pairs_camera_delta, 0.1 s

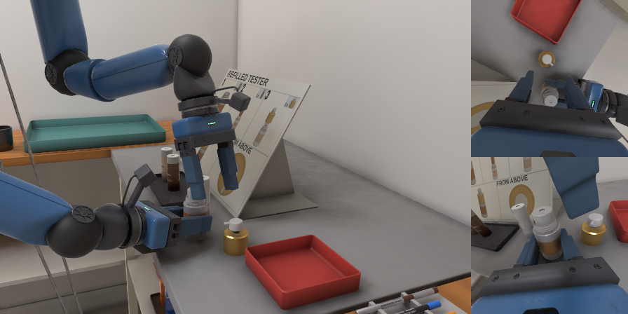R -72 112 729, 69 3 72, 70 22 -68, 42. L -35 52 686, 19 98 6, -74 18 -65, 61. Base. Camera 351, 2 -96 -29

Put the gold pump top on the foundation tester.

R: position x=+0 y=+0 z=+0 rotation rx=+0.0 ry=+0.1 rz=-0.1 grip=-10 | L: position x=+19 y=+13 z=-9 rotation rx=+6.7 ry=-1.1 rz=+5.7 grip=+3 | base forward=+0 left=+0 turn_left=+0.0
